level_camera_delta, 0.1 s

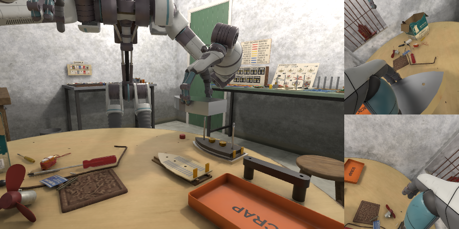R -310 -132 563, 0 100 0, 25 0 -97, 119, tips 21 -14 152, 30 130 154, 6 130 155. L 94 92 726, 0 100 0, 76 0 65, 104, tips 21 3 153, 30 -121 155, 6 -122 154. Base. Camera 291, 0 21 98, 100 0 0

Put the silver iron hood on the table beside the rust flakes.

R500500500 L452499519500500501485t501473501i499517502m500508500 B500500500
